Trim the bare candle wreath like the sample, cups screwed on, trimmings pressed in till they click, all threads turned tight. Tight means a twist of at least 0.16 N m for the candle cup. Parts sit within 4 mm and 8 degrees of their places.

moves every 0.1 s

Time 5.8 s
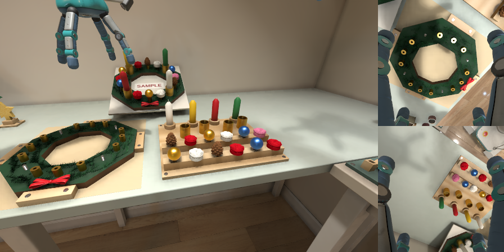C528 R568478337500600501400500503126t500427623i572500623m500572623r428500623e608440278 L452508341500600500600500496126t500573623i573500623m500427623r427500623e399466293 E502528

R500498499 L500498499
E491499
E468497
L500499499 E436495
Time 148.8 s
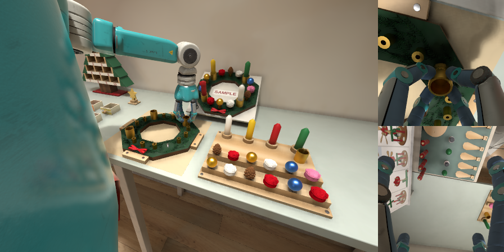C531 R630476233501600500445500584126t500427623i572500623m500572623r428500623e605442168 L501569379500600500581500559022t500517623i518500623m500481623r482500623e436498352 E557531

L499498499500499500500t500497499i496500498m500504498r504500498
L499498499500496500500t500501500i501500500m500499500r499500500
L499498499500488500500t500502500i502500500m500498500r498500500e499505498
L499499499500479500500t500503500i503500500m500497500r497500500
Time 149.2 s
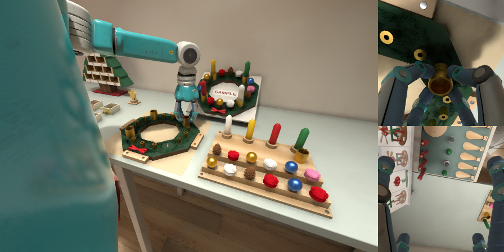C531 R629476233501600500445500584126t500427623i572500623m500572623r428500623e605442168 L501568379500600500573500569027t500519623i520500623m500479623r480500623e436499351 E557531

L499499499500467500500t500503500i503500500m500497500r497500500
L499498500500457500500t500503500m500498500r498500500
L499498500500453500500i502500500
L500499499501452500500t500502500i502500500r499500500
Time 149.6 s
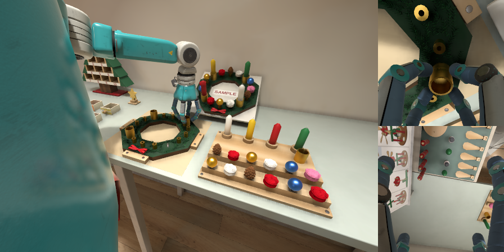C531 R629476233501600500445500584126t500427623i572500623m500572623r428500623e605442168 L501568379500600499517501598032t500523623i523500623m500477623r477500623e436501351 E557531

L500499499501453500500
L499499499500452500500
L499499500500452500500
L500499500500452500500e502511495
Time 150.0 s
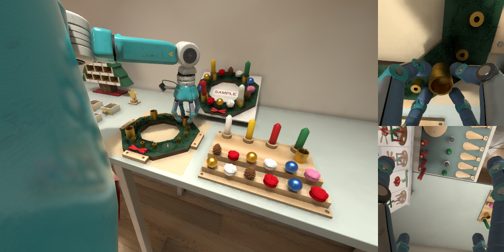C531 R629476233501600500445500584126t500427623i572500623m500572623r428500623e605442168 L501568379500600499448501585033t500524623i524500623m500477623r477500623e435504349 E557531

L500499500501452501500
L499499499501453501500
L499498499500453500500
L500499499500456500500
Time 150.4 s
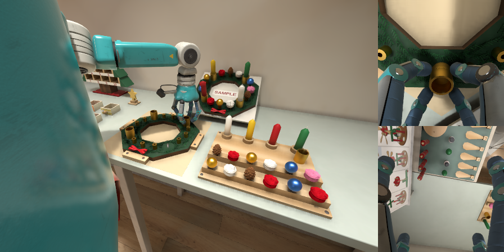C531 R629476233501600500445500584126t500427623i572500623m500572623r428500623e605443168 L501569379500600499405500530033t500524623i524500623m500477623r477500623e436509347 E557531

L499499500500472500500
L499499500500490500500
hold
L500498499
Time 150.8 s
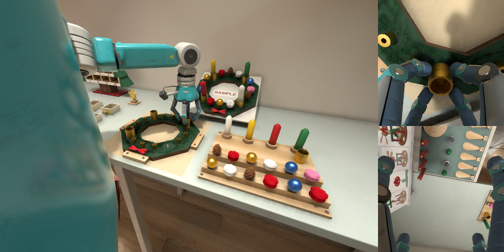C531 R629476233501600500445500584126t500427623i572500623m500572623r428500623e605443168 L501569379500600499401500514033t500524623i524500623m500477623r477500623e436510347 E557531

Lt500495500i495500500m500504500r504500500
L500499500500501500500i494500500m500505500
L499499500500503500500t500495500i494500500m500505500r505500500
L499499499500506500500t500494500i494500500m500505500r505500500
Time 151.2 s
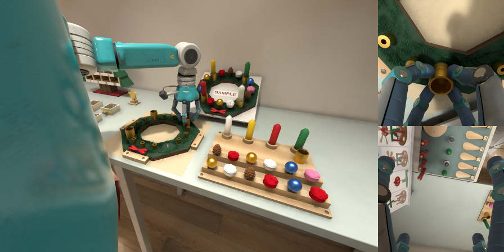C531 R629476233501600500445500584126t500427623i572500623m500572623r428500623e605443168 L501569379500600499401500517025t500519624i519500624m500480624r480500623e436510347 E557531

L499499499500510500500t500500499i499500499m500501499r505500500
L500499500500514499500t500496498i494500497m500506497r504500498
L500499500500520499500t500491495i487500493m500513494r511500494
L499499499500531500500t500489495i485500493m500514494r513500493
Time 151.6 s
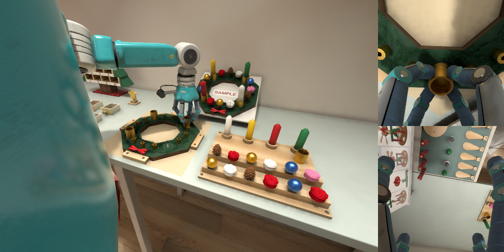C531 R629476233501600500445500584126t500427623i572500623m500572623r428500623e605443168 L501569379500600499409500542023t500518623i518500623m500482623r482500623e436509347 E557531

L499498500500542500500t500490496r512500494
L499498500500547500500t500491496
L500498500500548500500
L499498500499547499500
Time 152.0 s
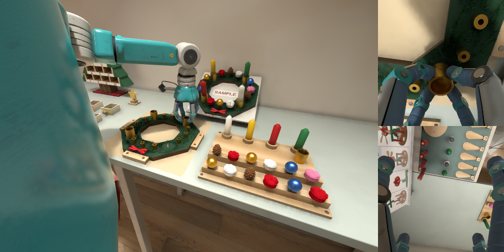C531 R629476233501600500445500584126t500427623i572500623m500572623r428500623e605443168 L501569379500600500458500591022t500518623i518500623m500482623r482500623e436505349 E557531

L499498500499548499500
L500498500500548500500e500496502
L500498499500548500500
L499498499500548499500
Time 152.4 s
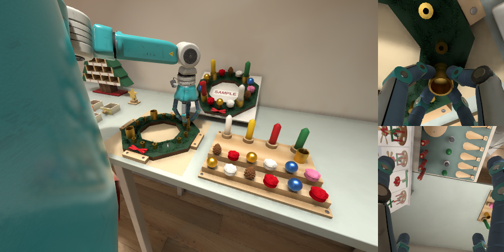C531 R630476233501600500445500584126t500427623i572500623m500572623r428500623e605442168 L501569379500600499529501596022t500518623i518500623m500482623r482500623e436502350 E557531

L499498500500547499500
L499498500499547500500
L500498500499544500500
L499498500500528500500
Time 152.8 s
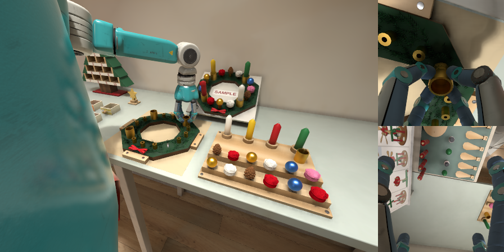C531 R629476233501600500445500584126t500427623i572500623m500572623r428500623e605442168 L501569379500600499581501558023t500518623i518500623m500482623r482500623e436499352 E557531

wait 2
L499498499500500500500
Lt500493497i490500496m500510496r509500496
L499498499500499500500t500498499i496500499m500503499r503500499
L499498499500496500500t500501500i501500500m500499500r499500500
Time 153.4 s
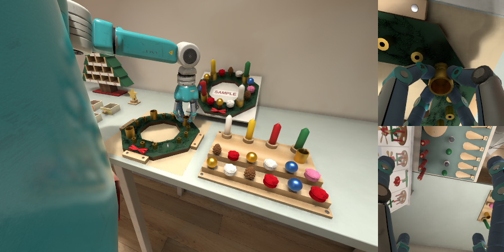C531 R629476233501600500445500584126t500427623i572500623m500572623r428500623e605442168 L501569379500600499583501556023t500518623i518500623m500482623r482500623e436499352 E557531

L499498499500488500500t500502500i502500500m500498500r498500500
L500498499500479500500t500503500i503500500m500497500r497500500
L500499500500467500500t500503500i503500500m500496500r497500500
L499499500500456500500
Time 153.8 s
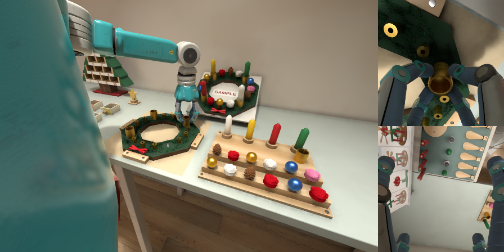C531 R629476233501600500445500584126t500427623i572500623m500572623r428500623e605442168 L501569379500600499561501579030t500522623i521500624m500479623r479500623e436500351 E557531

L499499499501452500500i502500500
L500499499501451500500t500501500r499500500e500510496
L500499499500451500500r499500500
L499499500500451500500
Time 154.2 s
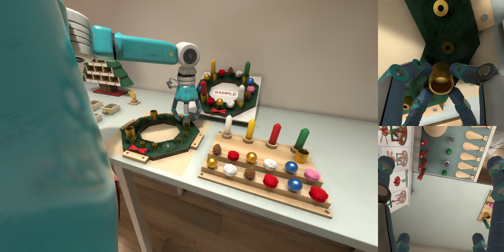C531 R629476233501600500445500584126t500427623i572500623m500572623r428500623e605442168 L501569379500600499492501600033t500523623i523500624m500477623r477500623e436503350 E557531

L499499500501451501500
L499499499501451501500
L500499499500451500500
L500498499500451500500
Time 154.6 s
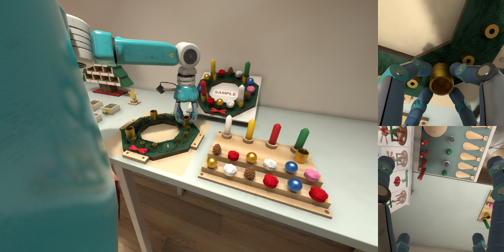C531 R629476233501600500445500584126t500427623i572500623m500572623r428500623e605442168 L501569379500600499427500568033t500523623i523500624m500477623r477500623e436506349 E557531

L499498500501451500500
L499499500501454500500e501511495
L500499499500472500500
L499499499500490500500
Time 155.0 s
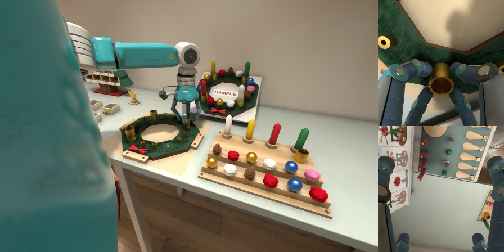C531 R630476233501600500445500584126t500427623i572500623m500572623r428500623e605442168 L501569379500600500401500514033t500523623i523500624m500477623r477500623e436510347 E557531

hold
L499499500500500500500
Lt500495500i495500500m500505500r504500500
L500498500500502500500i494500500m500506500r505500500
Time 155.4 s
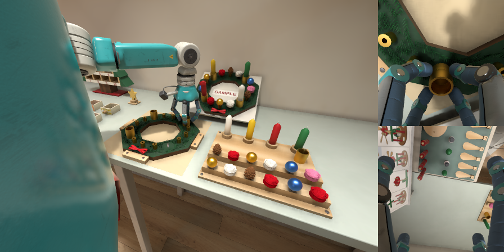C531 R630476233501600500445500584126t500427623i572500623m500572623r428500623e605442168 L501569379500600500401500513029t500521623i521500624m500478624r478500623e436510347 E557531

L500498499500503500500t500494500i494500500m500506500r505500500
L500499499500506500500t500498500i494500500m500506500r505500500
L500499499500510500500t500497498i495500498m500505498r504500498
L499499500500514500500t500492496i489500494m500511494r511500495
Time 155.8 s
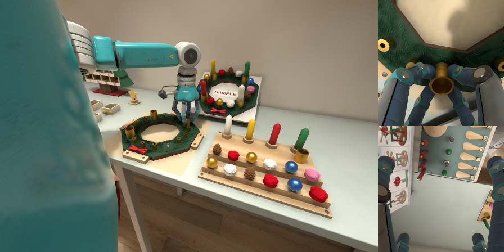C531 R629476233501600500445500584126t500427623i572500623m500572623r428500623e605442168 L501569379500600500403500524024t500519624i518500624m500482624r481500623e436509347 E557531

L499499500500519500500t500487493i483500490m500517490r517500491
L499498500500531500500t500486493i482500490m500518490r518500490
L499498500499542500500t500487494m500517491r518500491
L500498500499546499500
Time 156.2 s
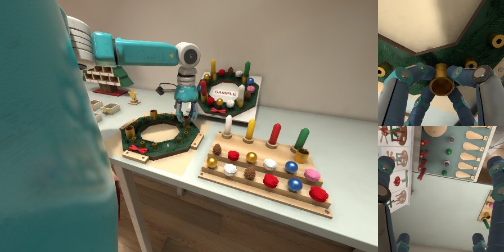C531 R629476233501600500445500584126t500427623i572500623m500572623r428500623e605442168 L501569379499600499427500569022t500518623i517500623m500483623r482500623e436507348 E557531

L500498500500546499500
L500498499500547499500
L500498499500548500500
L500498500500548500500
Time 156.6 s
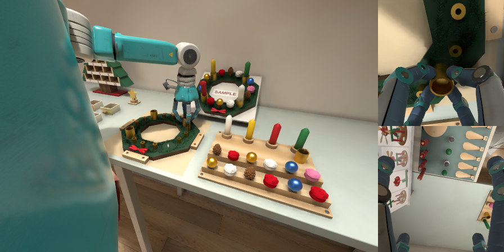C531 R629476233501600500445500584126t500427623i572500623m500572623r428500623e605442168 L501569379500600500481500598022t500518623i517500623m500483623r482500623e436503350 E557531

L500498500499547500500
L499498500499547500500
L499497500500547499500
L499498499500547499500e499497501
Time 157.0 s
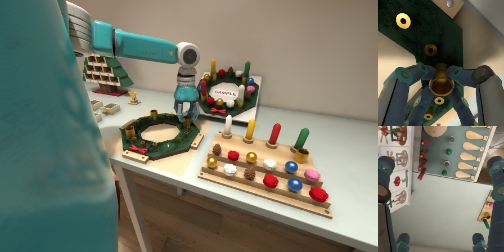C531 R629476233501600500445500584126t500427623i572500623m500572623r428500623e605442168 L501569379500600499550501587022t500518623i517500623m500483623r482500623e436500351 E557531

L499498499500544500500
L499498499500528500500
hold
hold
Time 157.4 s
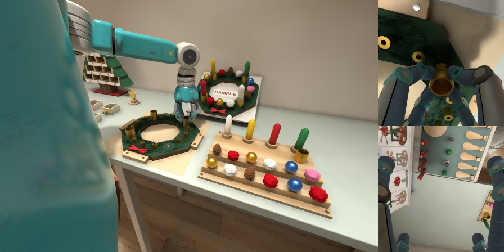C531 R629476233501600500445500584126t500427623i572500623m500572623r428500623e605442168 L501569379500600500581500558022t500518623i517500623m500483623r482500623e436499351 E557531

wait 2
L499498500500499500500t500490496i487501494m499513494r513501494
L499498500500496500500t500497499i495500498m500505498r505500498
L499498500500488500500t500501500i501500500m500499500r499500500
L499498499500479500500t500502500i502500500m500498500r498500500
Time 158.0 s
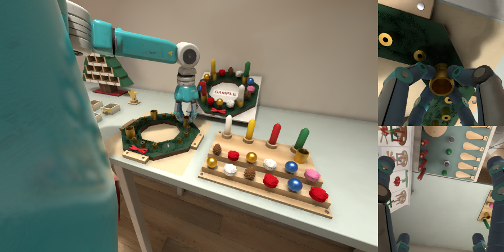C531 R629476233501600500445500584126t500427623i572500623m500572623r428500623e605442168 L501569379500600500576500565024t500519623i518500623m500482623r480500623e436499351 E557531

L500498499500468500500t500503500i503500500m500497500r497500500
L500498499500459501500t500503500i503500500m500497500r497500500
L499499500500455500500
L499499500500454500500i503500500m500498500r499500500
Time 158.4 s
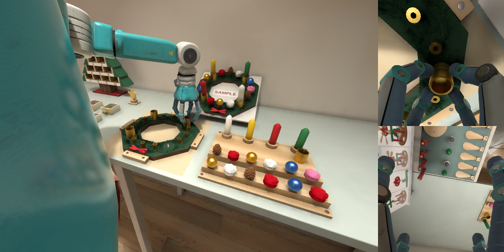C531 R630476233501600500445500584126t500427623i572500623m500572623r428500623e605442168 L501569379500600499528501596031t500523623i521500623m500478623r477500623e436501351 E557531

L500499499500455500500m500498500
L500499499501454501500
L499499499501454501500r499500500e501510496
L499499500500454500500t500501500
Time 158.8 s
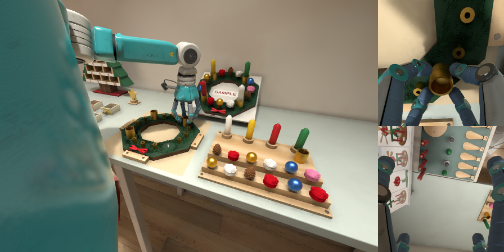C531 R629476233501600500445500584126t500427623i572500623m500572623r428500623e605442168 L501569379500600500468500595033t500523623i523500623m500477623r477500623e436504349 E557531

L499499500500455500500
L499499499501455500500
L500498499501454500500
L500498500500457500500
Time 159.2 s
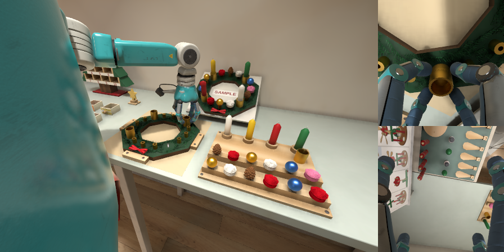C531 R629476233501600500445500584126t500427623i572500623m500572623r428500623e605442168 L501569379500600500411500546034t500524623i523500623m500477623r476500623e436508348 E557531

L500499500500473500500
hold
L499499499500499500500
hold
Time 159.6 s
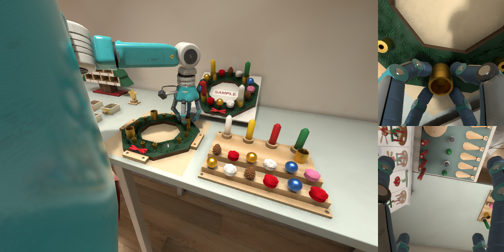C531 R629476233501600500445500584126t500427623i572500623m500572623r428500623e605442168 L501569379500600500403500523034t500524623i523500623m500477623r476500623e436509347 E557531

Lt500495500i495500500m500505500r504500500
L500498500500501500500t500494500r505500500
L500498500500503500500t500494500i494500500m500506500r505500500
L499498500500506500500t500494500i494500500m500506500r505500500
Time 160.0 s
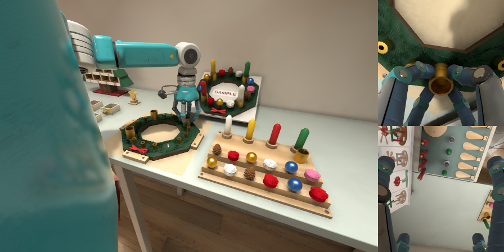C531 R630476233501600500445500584126t500427623i572500623m500572623r428500623e605442168 L501569379500600499403500526025t500519624i519500624m500480624r480500623e436509347 E557531

L499499500500510500500t500499500i499500500m500501500r505500500
L499499499500517500500t500495497i492500496m500508496r507500497
L499499499500522500500t500490494i486500492m500515492r513500493
L500499500500524500500t500486493i481500490m500521489r518500490
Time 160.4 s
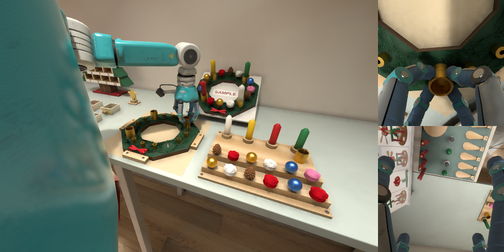C531 R629476233501600500445500584126t500427623i572500623m500572623r428500623e605442168 L501569379500600500414500551022t500517623i517500623m500482623r482500623e436507348 E557531

L500498500500525500500t500487494
L499498500500525499500t500488494m500519490
L499498500500524499500
L499498499500524500500
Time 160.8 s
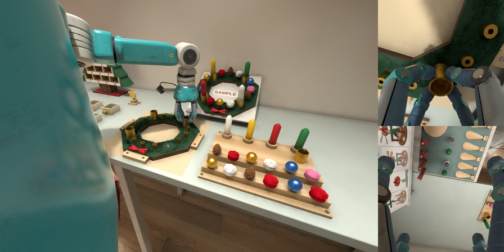C531 R629476233501600500445500584126t500427623i572500623m500572623r428500623e605442168 L501569379500600500439500579022t500517623i517500623m500482623r482500623e435505349 E557531

L500498499500524500500
L500498499500524500500
L499498500500525500500
L499498500500525500500
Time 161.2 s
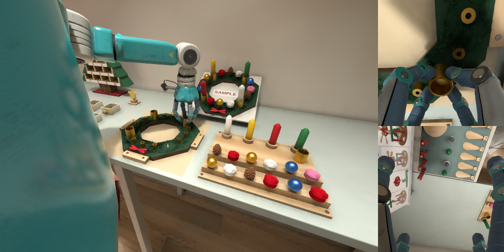C531 R630476233501600500445500584126t500427623i572500623m500572623r428500623e605442168 L501569379500600500472500596022t500517623i517500623m500482623r482500623e436504350 E557531

L499498500500524500500
L500498499500524500500
L500498499499524500500e500500500
L499498499499525499500
